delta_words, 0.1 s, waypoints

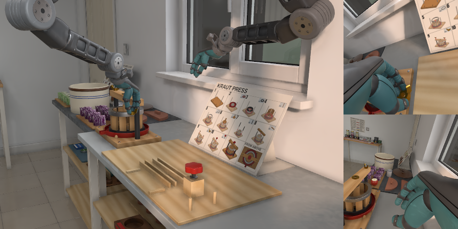R 100 154 1450, -45 89 5, -28 -20 94, 20, tips 15 29 124, 23 64 125, 6 64 126, -10 40 66. L -159 288 1325, -1 100 0, -47 -1 -89, 13, tips 15 -33 124, 24 -62 125, 6 -60 125, -10 -43 56. Base. Camera 466, 0 22 97, 100 0 0

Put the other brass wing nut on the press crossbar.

R left 1 tipaway 0 open 1t500500500i500499500m500500500r500500500 L right 5 up 53 away 59 ccw 14 close 12t500490498i499506499m500505498r500500500 B500500500
